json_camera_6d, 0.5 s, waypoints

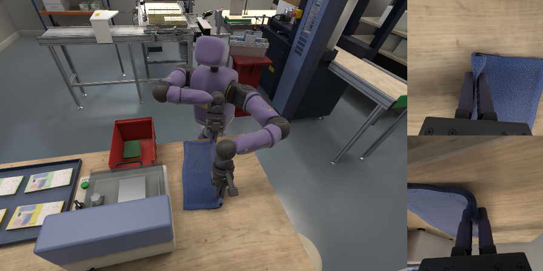R 42 19 859, -7 94 33, 99 3 11, 7. L 55 204 674, -8 90 42, -99 -4 -11, 5. Camera 661, 5 -71 -70
{"right": {"position": [0.042, 0.019, 0.859], "rotation": [-0.093, -0.336, 0.937, 0.993, 0.033, 0.111], "gripper": 0.007}, "left": {"position": [0.055, 0.204, 0.674], "rotation": [0.081, 0.426, -0.901, -0.994, -0.035, -0.106], "gripper": 0.005}}

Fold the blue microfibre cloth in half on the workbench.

{"right": {"position": [0.065, 0.033, 0.874], "rotation": [-0.067, -0.333, 0.940, 0.998, -0.004, 0.070], "gripper": 0.005}, "left": {"position": [0.078, 0.218, 0.690], "rotation": [0.064, 0.429, -0.901, -0.998, 0.001, -0.070], "gripper": 0.006}}
